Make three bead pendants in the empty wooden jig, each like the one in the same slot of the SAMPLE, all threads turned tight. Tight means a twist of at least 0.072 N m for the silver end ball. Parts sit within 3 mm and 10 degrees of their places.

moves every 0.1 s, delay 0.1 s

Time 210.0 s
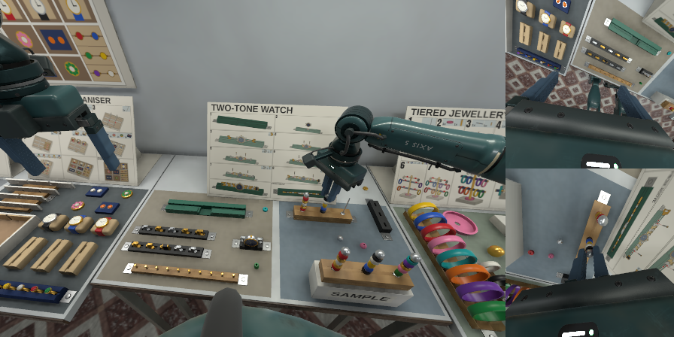C540 R550603342499600501471499596014e610547296 L424557314500600500599500512110e375524262

R500500500500553500500
R500500500500553500500
R500500500500552500500
R500500500500552500500
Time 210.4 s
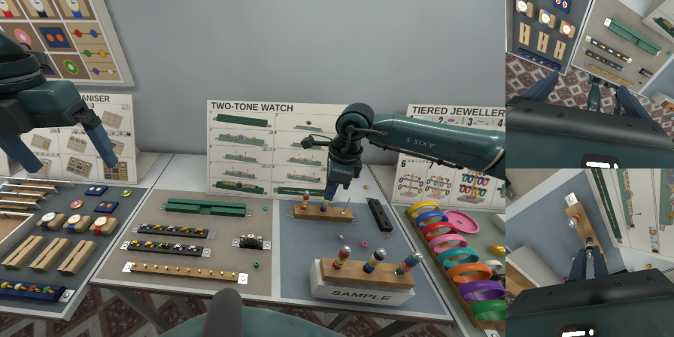C540 R550601342500600501548499588014e610546296 L424555314500600500599500512110e375523262

R500500500500552500500
R500500500500552500500
R500500500500553500500e500497500
R500500500500553500500
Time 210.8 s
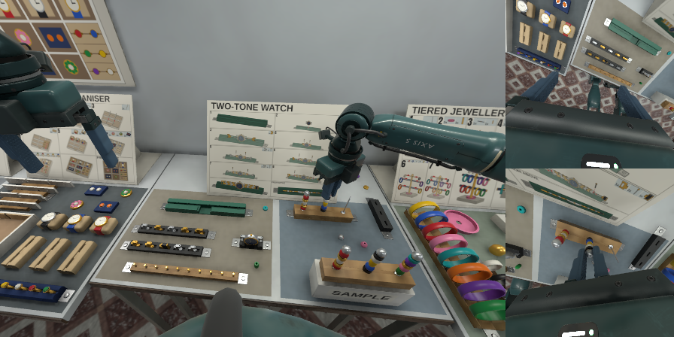C540 R550601342500600501596500528014e610546296 L424555314500600500599500512110e375523262

R500500500500552500500
R500500500500552500500
R500500500500552500500
R500500500500552500500
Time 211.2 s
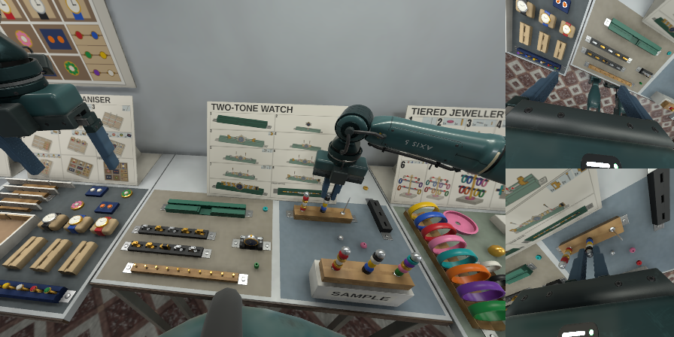C540 R550602342500600501588500452014e610548296 L424556314500600500599500512110e375524262

R500500500501553500500
R499500500501553500500
R500500500500552500500e499498501
R500500501500552500500
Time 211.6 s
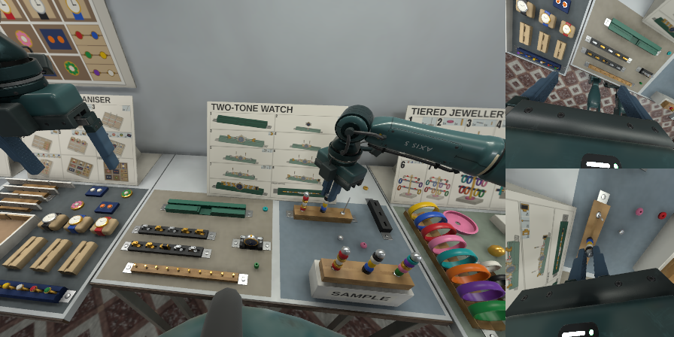C540 R550602342500600501527501404014e610548296 L424556314500600500599500512110e375523262

R500499500500552500500
R500500500500549500500
R500500500500531500500
hold
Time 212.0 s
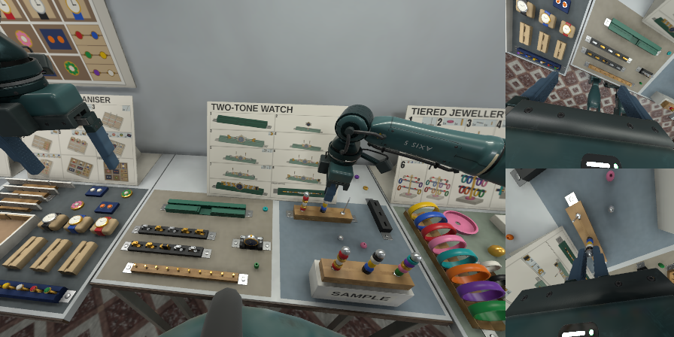C540 R550602342500600500463500407014e610549296 L424556314500600500599500512110e375523262

hold
hold
R500500500501500500510
R500500500501500500509
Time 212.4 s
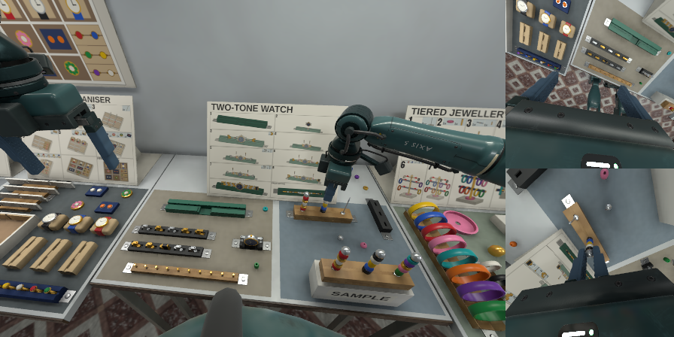C540 R550602342500600501462501407018e610549296 L424556314500600500599500512110e375523262

R500500500500500500500
hold
R500500500500488500500
R500500500500467500500
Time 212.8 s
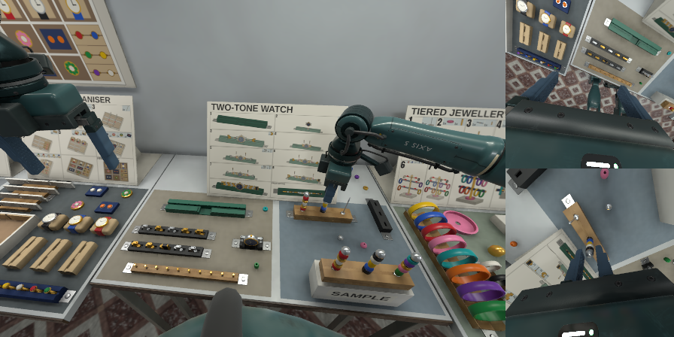C540 R550602342500600501469501405023e610549296 L424556314500600500599500512110e375523262

R500500500500453500500
R500500500500449500500e499497501
R500500500500448500500
R500499500500448500500
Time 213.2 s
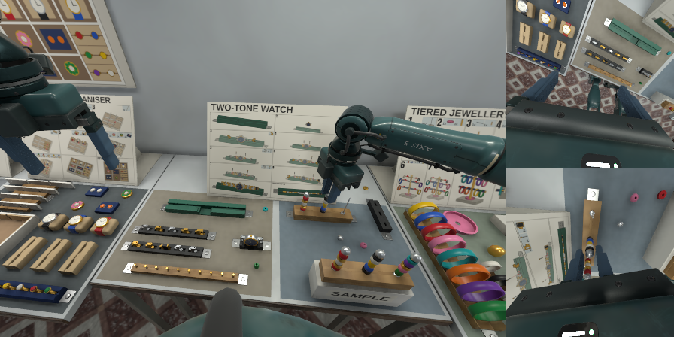C540 R550602342500600501541501409023e610548296 L424556314500600500599500512110e375523262

R500500500500448500500
R500500500500448500500
R500500500500448500500e499497501
R500500500500447500500
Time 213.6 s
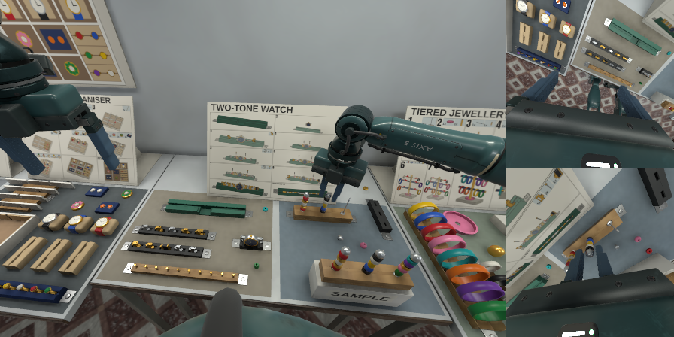C540 R550602342500600501593501464023e610548296 L424556314500600500599500512110e375524262

R500500500500447500500
R500501500500448500500
R500500500500448500500
R500500500500448500500
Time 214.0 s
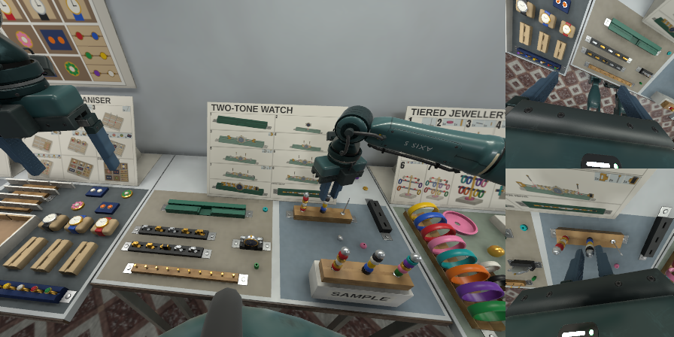C540 R550603342500600501591500542023e610548296 L424557314500600500599500512110e375524262

R500500500500448500500e502496499
R500500500500448500500
R500499500500448500500
R500500500500448500500
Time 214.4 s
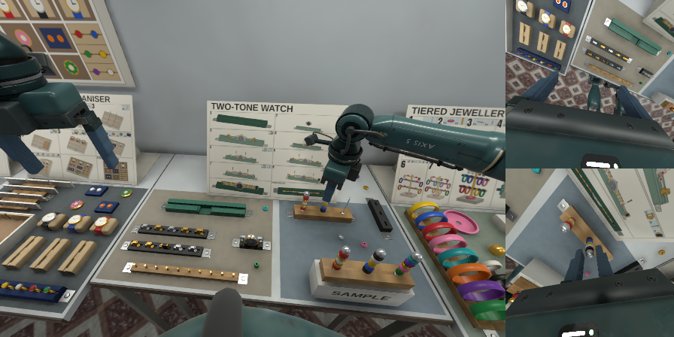C540 R550602342500600501535499594023e610546296 L424556314500600500599500512110e375523262

R500500500500448500500
R500500500500448500500
R500500500500448500500
R500500500500447500500e499496501
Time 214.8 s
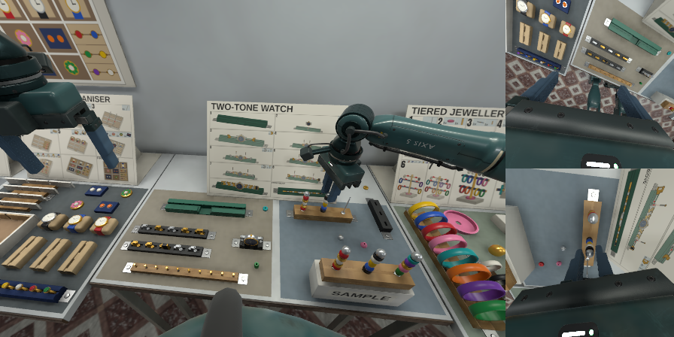C540 R550602342499600501459498591023e611546296 L424556314500600500599500512110e375523262

R500500500500447500500
R500500500500448500500
R500501500500448500500
R500500500500448500500
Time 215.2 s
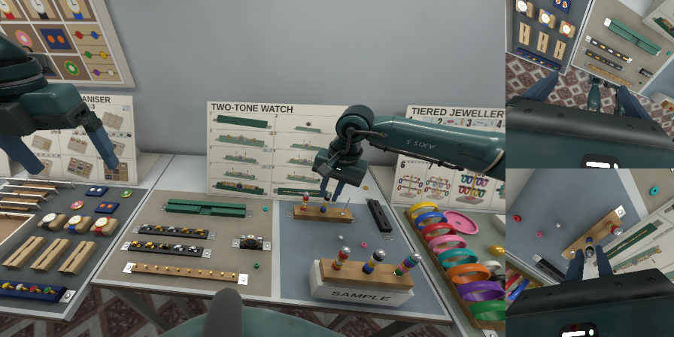C540 R550602342499600501406499534023e611546296 L424556314500600500599500512110e375523262

R500500500500448500500
R500500500500448500500
R500500500500448500500e499497501
R500500500500448500500
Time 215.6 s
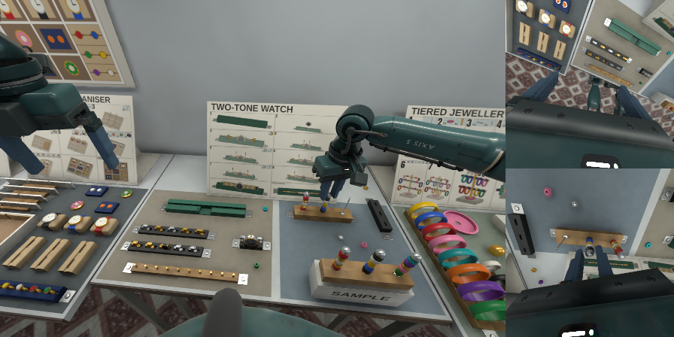C540 R550602342499600501409499458023e611546296 L424556314500600500599500512110e375523262

R500500500500459500500
R500500500500480500500
hold
hold
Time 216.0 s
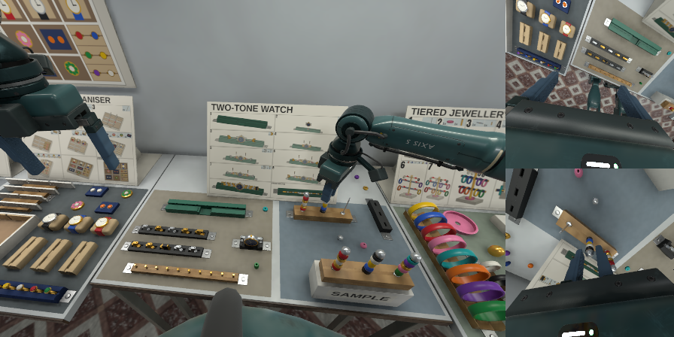C540 R550602342499600501431500428023e610546296 L424556314500600500599500512110e375524262

R500500500500500499477
hold
hold
hold
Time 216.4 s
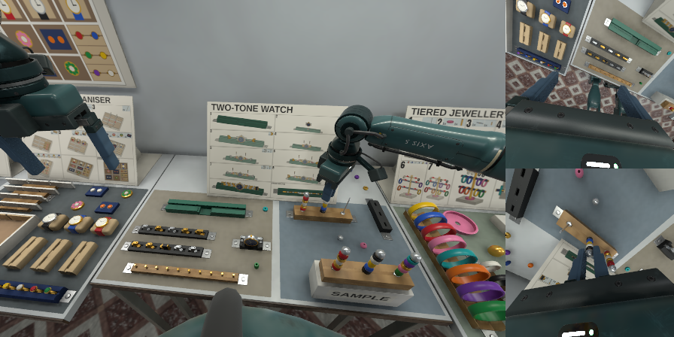C540 R550602342500600501431500427014e610546296 L424556314500600500599500512110e375524262

hold
hold
R500500500500512500500
R500500500500533500500
R500500500500547500500
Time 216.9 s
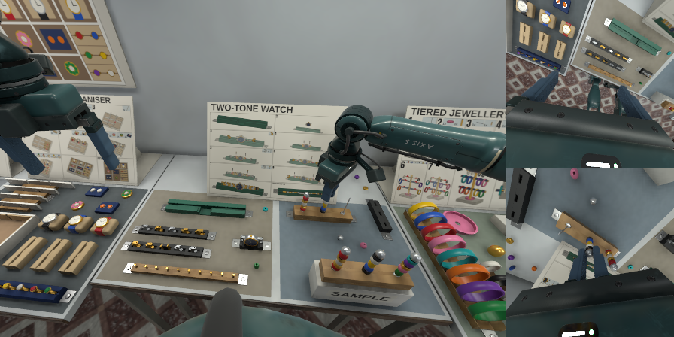C540 R550602342500600501416500445014e610546296 L424556314500600500599500512110e375524262

R500500500500552500500e500498500
R500500500500553500500
R500500500501552500500
R500500500500552500500
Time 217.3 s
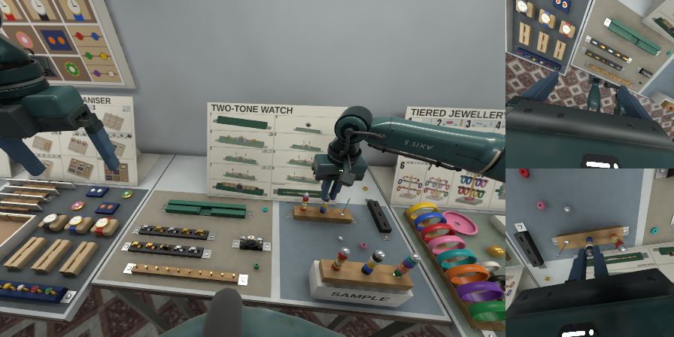C540 R552598343500600501402499521014e612542296 L426552316500600500599500511110e376519264

R500500500500552501500
R500500500500552500500
R500500500500552500500e499498501
R500500500500553500500
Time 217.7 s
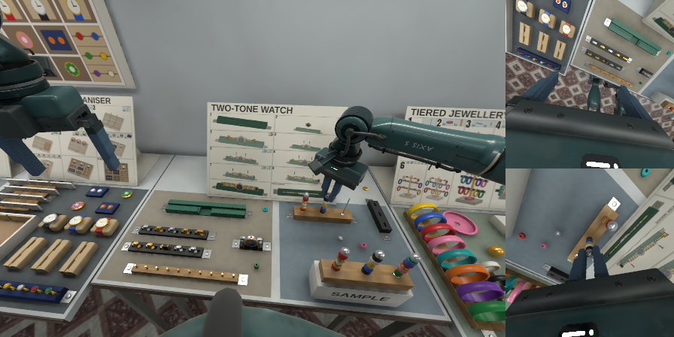C540 R552598343499600501446499584014e612542296 L426552316500600500599500511110e376519264

R500500500500553500500
R500500500500552500500
R500500500500552500500
R500500500500552500500
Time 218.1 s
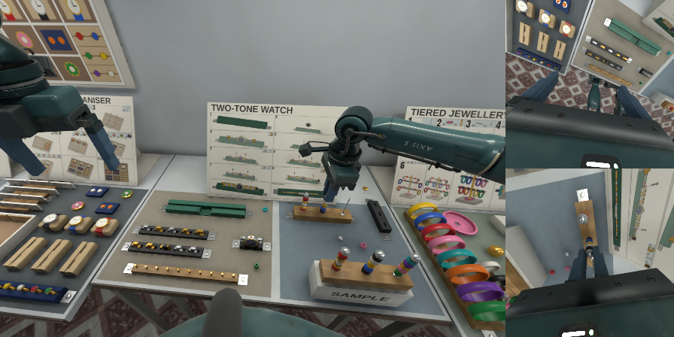C540 R552598343500600501522499598014e612543296 L426552316500600500599500511110e376519264

R500500500500552500500e499498501
R500500500500552500500
R500500500501553500500
R500500500501553500500
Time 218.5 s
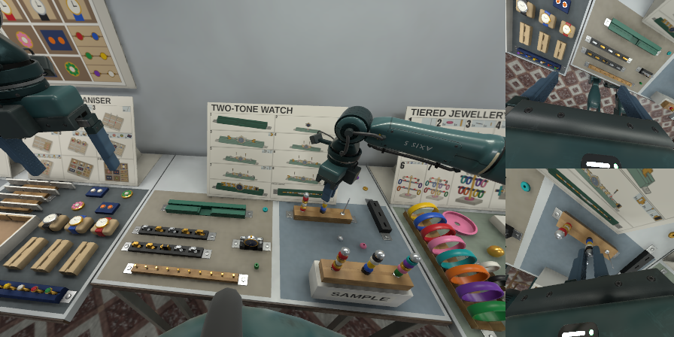C540 R552598343500600501585499553014e612543296 L426552316500600500599500511110e376519264

R500500500500552500500
R500500500500552500500
R500500500500552500500e499499501
R500500500500552500500
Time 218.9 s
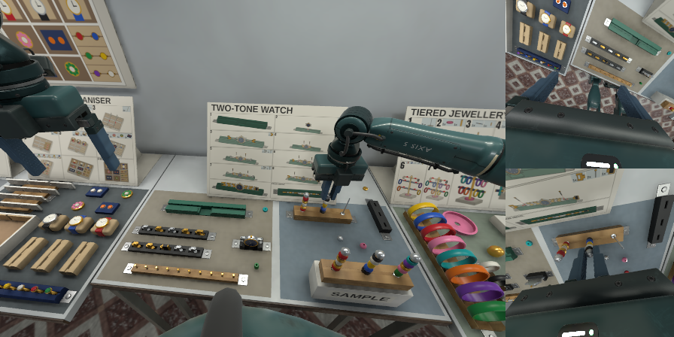C540 R552598343500600501598500478014e612543296 L426552316500600500599500511110e376519264

R500500500500553500500
R500500500500553500500
R500500500500552500500
R500499500500552500500e500500500
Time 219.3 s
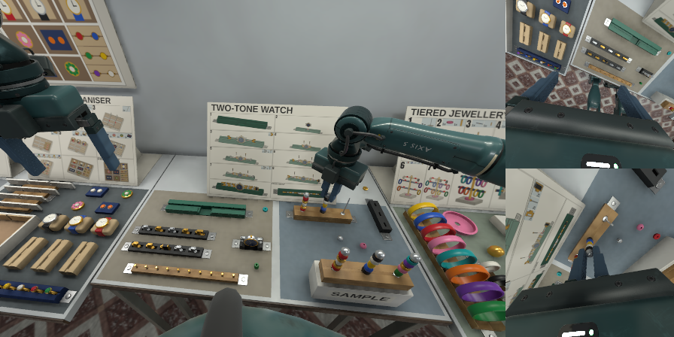C540 R552598343500600500553500415014e612544296 L426552316500600500599500511110e376519264

R500499500500552500500
R500500500501552500500
R500500500501552500500e500500500
R500500500500541500500
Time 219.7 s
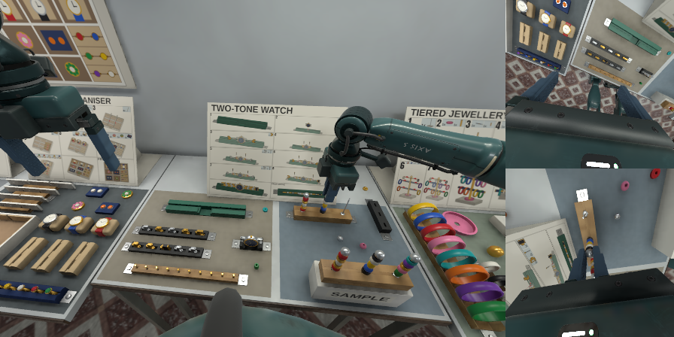C540 R552599342500600501477501403014e612545296 L426553316500600500599500511110e376519264

R500500500500520500500
hold
hold
R500500501500500500510
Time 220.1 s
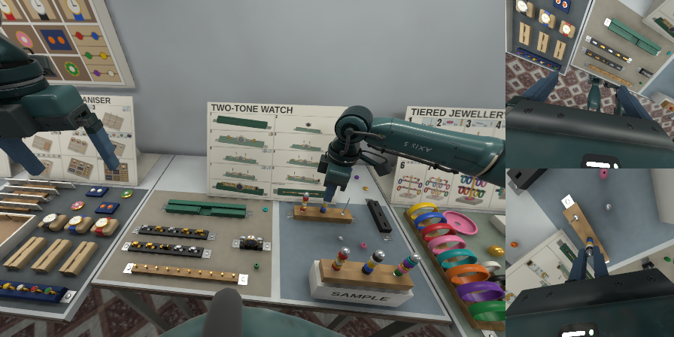C540 R550603342500600501461501408014e610549296 L424557314500600500599500512110e375524262

hold
R500500500
hold
R500500500500496500500
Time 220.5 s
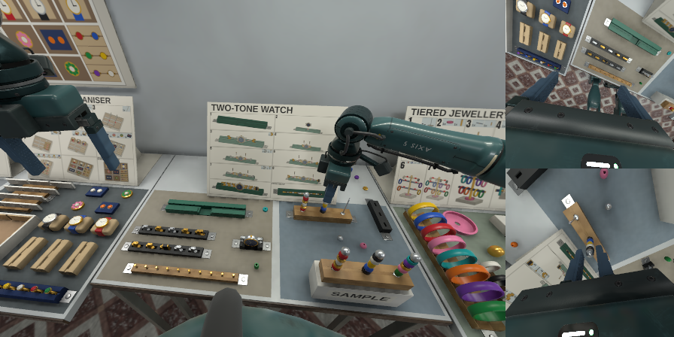C540 R550603342500600501461500408024e610549296 L424557314500600500599500512110e375524262

R500500500500478500500
R500500500500459500500
R500500500500450500500
R500500500500448500500
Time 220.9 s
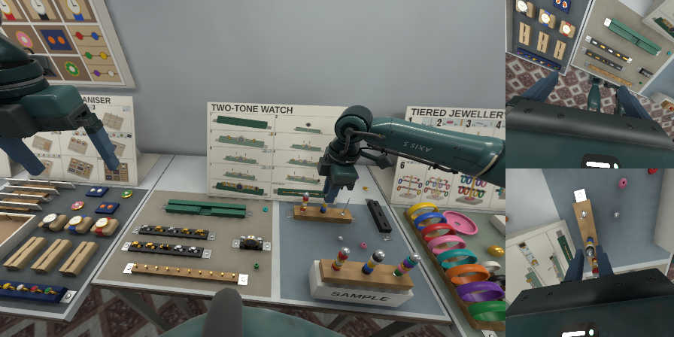C540 R550603342500600501512501401024e610549296 L424557314500600500599500512110e375524262

R500500500500447500500e502496499
R500500500500447500500
R500500500500448500500
R500500500500448500500
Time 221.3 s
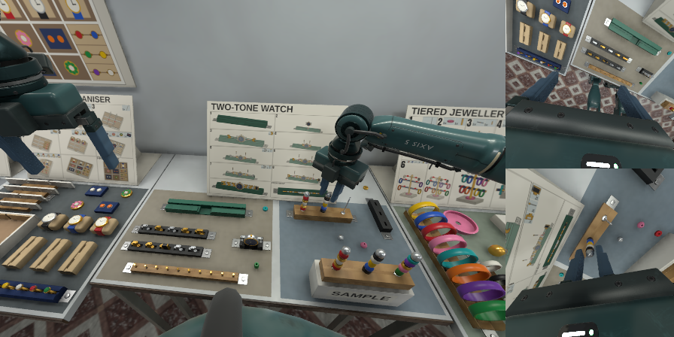C540 R550602342500600501579501438024e610547296 L424556314500600500599500512110e375523262

R500500500500448500500
R500500500500448500500
R500500500500447500500e499496501
R500500500500447500500
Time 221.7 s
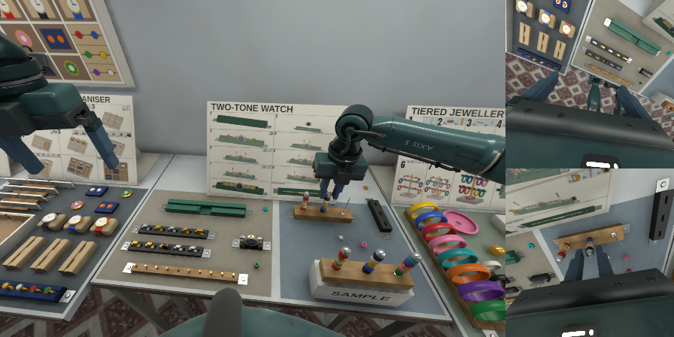C540 R550602342500600501599500513024e610547296 L424556314500600500599500512110e375523262

R500500500500448500500
R500500500500448500500
R500500500500448500500
R500500500500448500500
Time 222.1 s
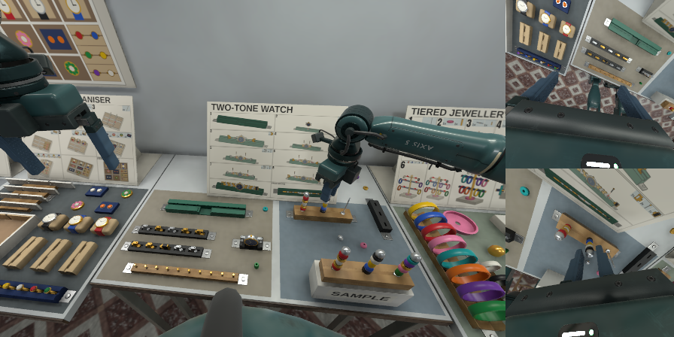C540 R550602342500600501561499579024e610547296 L424556314500600500599500512110e375524262

R500500500500448500500
R500500500500447500500e499496501
R500500500500447500500
R500500500500448500500
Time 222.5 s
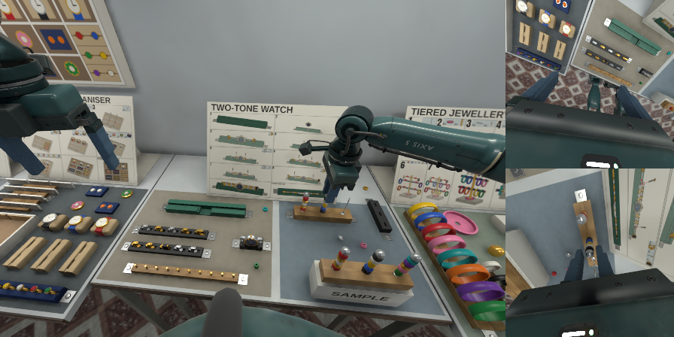C540 R550602342499600501486498599024e610546296 L424556314500600500599500512110e375523262

R500500500500448500500
R500500500500448500500
R500500500500448500500
R500500500500448500500
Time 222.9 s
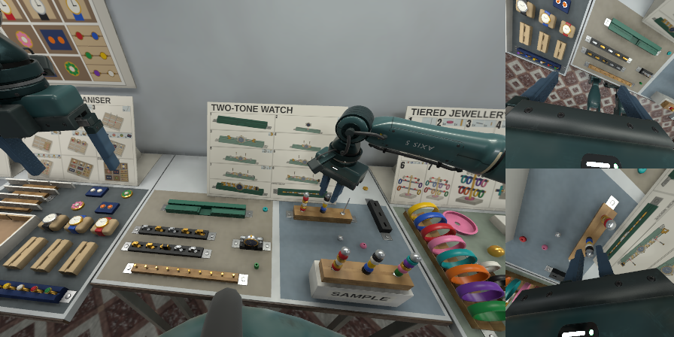C540 R550603342499600501420498560024e611547296 L424557314500600500599500512110e375524262

R500500500500447500500
R500500500500447500500e499497501
R500500500500448500500
R500500500500448500500
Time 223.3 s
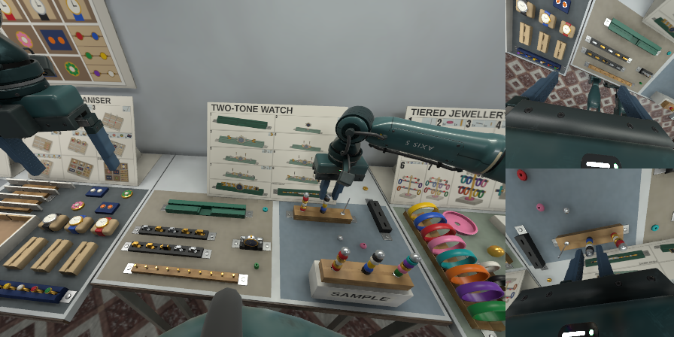C540 R552598343499600501401499486024e612542296 L426552316500600500599500511110e376519264

R500500500500448500500
R500500500500451500500
R500500500500469499500
hold
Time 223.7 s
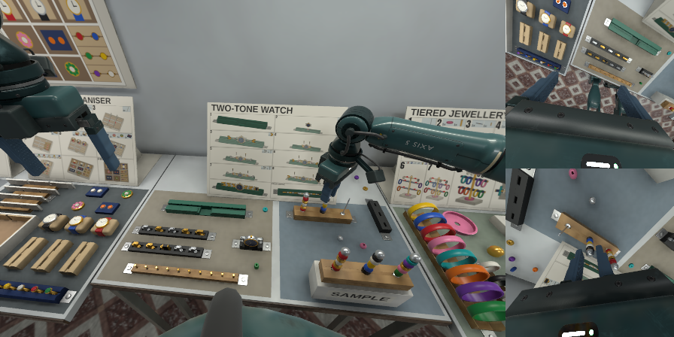C540 R552598343499600501430500429024e612542296 L426552316500600500599500511110e376519264

hold
R500500500500500500476
hold
hold
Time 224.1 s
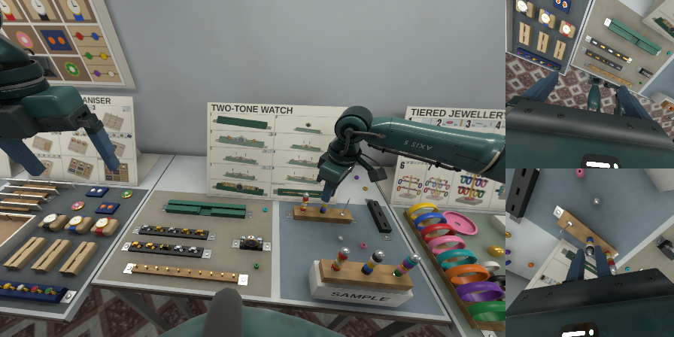C540 R552598343500600501431500428015e612542296 L426552316500600500599500511110e376519264

hold
R500500500500504501500
R500500500500522501500
R500500500500541500500e499497501
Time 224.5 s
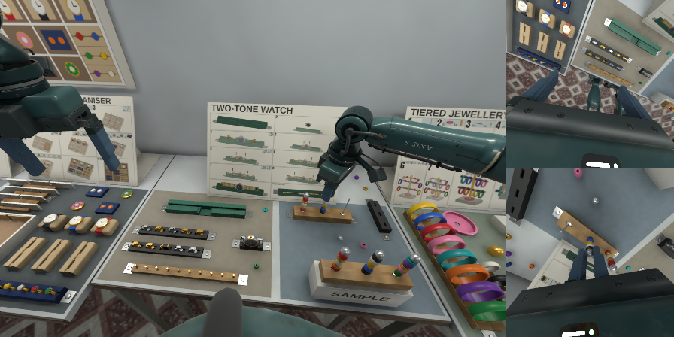C540 R552598343499600501421500438014e612542296 L426552316500600500599500511110e376519264

R500500500500550500500
R500500500500552500500
R500500500500552500500
R499500500500552500500
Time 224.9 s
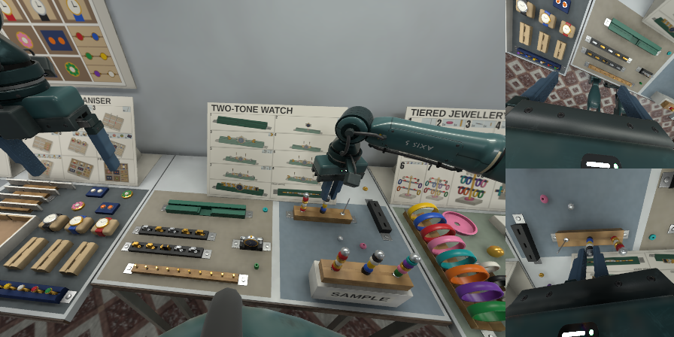C540 R552599343499600501401499510014e612542296 L426553316500600500599500511110e376519264

R499500500500552500500
R500500500500553500500e502497499
R500500500501553501500
R500500500501552501500
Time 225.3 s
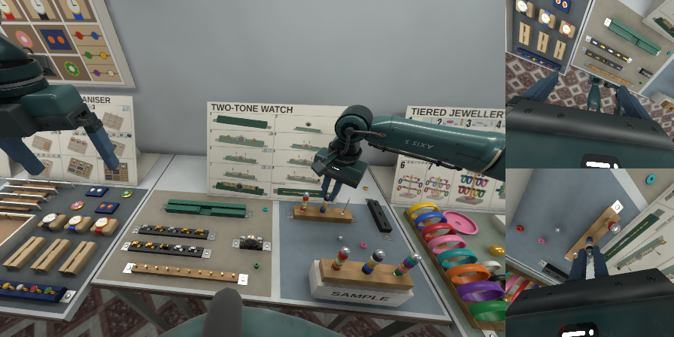C540 R550602342499600501437499578014e610546296 L424557314500600500599500512110e375524262

R500500500500552500500
R500500501500552500500
R500500501500552500500
R500500500500552500500
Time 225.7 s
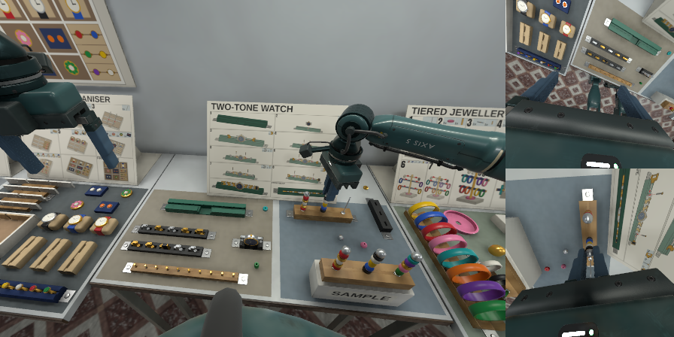C540 R550602342499600501510499600014e610546296 L424556314500600500599500512110e375523262

R500500500500552500500
R500500500500552500500e500499500
R500500500500553500500
R500500500500553500500
